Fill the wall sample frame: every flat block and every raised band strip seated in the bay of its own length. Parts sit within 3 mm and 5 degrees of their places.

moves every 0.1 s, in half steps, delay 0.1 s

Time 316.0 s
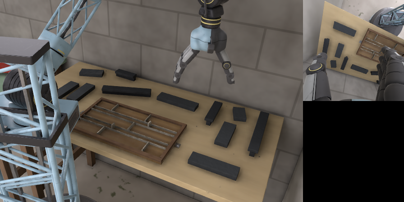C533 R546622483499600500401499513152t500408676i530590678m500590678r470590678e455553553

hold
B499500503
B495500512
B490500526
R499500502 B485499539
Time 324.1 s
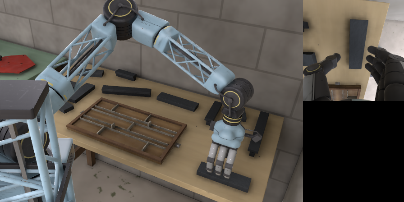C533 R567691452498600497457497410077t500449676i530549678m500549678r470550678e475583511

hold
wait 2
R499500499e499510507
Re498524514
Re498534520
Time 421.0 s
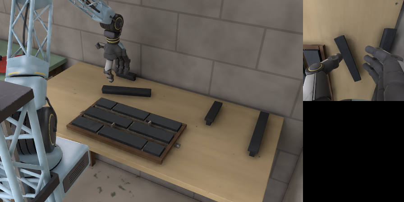C533 R460683601503600506545493589063t500456676i530542678m500542678r470543678e409552515

R514502593
R514502578505502498500
R510510553
R505516527
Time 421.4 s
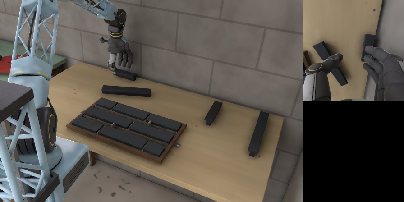C533 R462684619505600508547491588063t500456676i530542678m500542678r470543678e411562523

R501514509
R501508503
R500504500
hold
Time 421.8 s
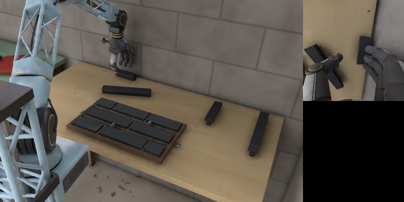C533 R463687622505599509547490588063t500456676i530542678m500542678r470543678e412564525

hold
Rt500511500i500513500m500512500r500513500
Rt500511502i500514500m500514500r500514500
Rt500511502i500514500m500514500r500514500
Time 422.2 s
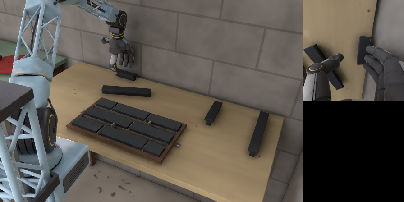C533 R463687622505599509547490588065t500462676i530551678m500551679r470552679e412563525

Rt500512502i500510500m500510500r500509500
Rt500514500i500506500
Rt500515499m500503499
Rt500515498r500501499
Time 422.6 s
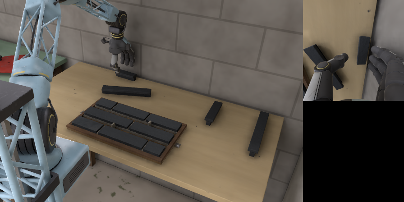C533 R463687622505599509547490588060t500477678i530560678m500560679r470560679e412563525

hold
hold
hold
hold
